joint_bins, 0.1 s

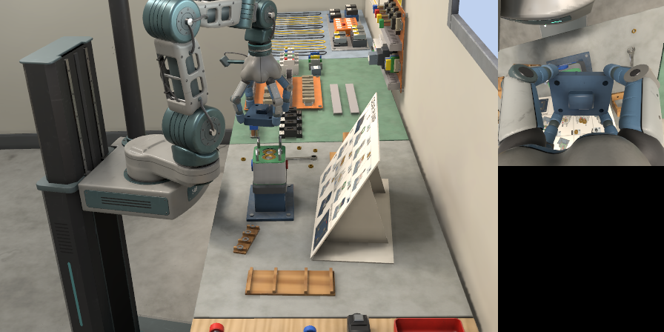R joints 25 -90 -15 122 0 73 21, 317 160 1050, 0 0 -100, 71 70 0, 111, tips 0 -64 157, 65 0 158, 0 66 157, -66 0 158. Torso joints 587. Base. Camera 767 -1436 1713, -27 86 -44, 96 27 -5

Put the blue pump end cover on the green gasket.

134 130 127 135 129 121 107 153 128 128 128 128 128 128 128 128 128 128 128 128 128 128 128 128
